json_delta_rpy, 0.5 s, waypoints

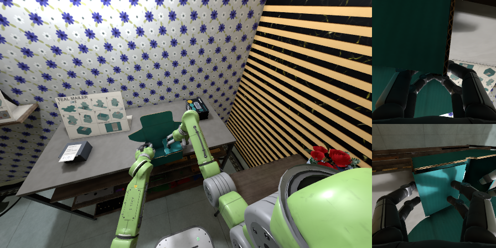R 568 -89 897, 21 30 -93, 0 95 30, 67, tips 19 -42 146, 18 42 146, -18 36 146, -18 -38 146. L 594 85 893, 84 -2 -54, -6 99 -12, 4, tips 18 14 145, 18 -6 143, -18 -4 146, -18 6 146. Base. Camera 106 -24 1521, 69 -20 -70, -28 -96 0

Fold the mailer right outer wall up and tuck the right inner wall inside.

{"right": {"position": {"x": 5.5, "y": 1.4, "z": -22.5}, "rotation": {"roll": -15.2, "pitch": -2.6, "yaw": -0.1}, "grip": 0.23, "thumb": {"thumb_x": 0.0, "thumb_y": 19.4, "thumb_z": -2.9}, "index": {"index_x": 0.0, "index_y": -20.6, "index_z": -3.0}, "middle": {"middle_x": 0.0, "middle_y": -20.6, "middle_z": -4.1}, "ring": {"ring_x": 0.0, "ring_y": 23.5, "ring_z": -4.0}}, "left": {"position": {"x": -2.0, "y": 1.2, "z": -20.4}, "rotation": {"roll": 0.4, "pitch": 2.5, "yaw": -0.2}, "grip": 0.00, "thumb": {"thumb_x": 0.2, "thumb_y": -13.0, "thumb_z": -5.7}, "index": {"index_x": 0.0, "index_y": 13.8, "index_z": -7.0}, "middle": {"middle_x": 0.0, "middle_y": 24.1, "middle_z": -13.2}, "ring": {"ring_x": 0.0, "ring_y": -22.7, "ring_z": -12.0}}}
